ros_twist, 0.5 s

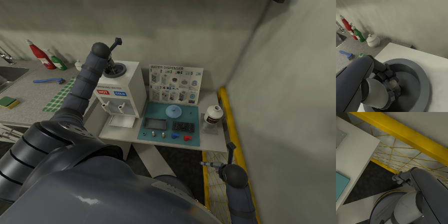R 326 -104 120, 6 58 -81, 36 -77 -53, 96, tips 15 -12 123, 21 106 124, 4 106 125, -13 107 122, -28 104 102. L 507 618 348, 30 2 -95, -19 -98 -8, 11, tips 16 -35 124, 24 -61 125, 6 -61 126, -10 -43 56, -22 -42 51. Base. Head 28 54. Camera 114 34 763, 52 28 -81, 47 -88 0

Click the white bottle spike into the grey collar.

right_twist: {linear: {x: 0.000, y: 0.000, z: 0.000}, angular: {x: 0.00, y: 0.00, z: 0.00}}
right_gripper: {position: 0.096}
right_thumb: {thumb_x: 0.000, thumb_y: 0.000, thumb_z: 0.000}
right_index: {index_x: 0.000, index_y: 0.000, index_z: 0.000}
right_middle: {middle_x: 0.000, middle_y: 0.000, middle_z: 0.000}
right_ring: {ring_x: 0.000, ring_y: 0.000, ring_z: 0.000}
right_little: {little_x: 0.000, little_y: 0.000, little_z: 0.000}
left_twist: {linear: {x: 0.000, y: 0.000, z: 0.007}, angular: {x: 0.00, y: 0.00, z: 0.00}}
left_gripper: {position: 0.018}
left_thumb: {thumb_x: -0.005, thumb_y: 0.060, thumb_z: 0.024}
left_index: {index_x: 0.006, index_y: -0.039, index_z: 0.012}
left_middle: {middle_x: 0.001, middle_y: -0.037, middle_z: 0.015}
left_ring: {ring_x: 0.000, ring_y: 0.000, ring_z: 0.000}
left_little: {little_x: 0.000, little_y: 0.000, little_z: 0.000}
cmd_vel: {linear: {x: 0.000, y: 0.000}, angular: {z: 0.000}}
head: {pan: 0.00, tilt: 0.00}
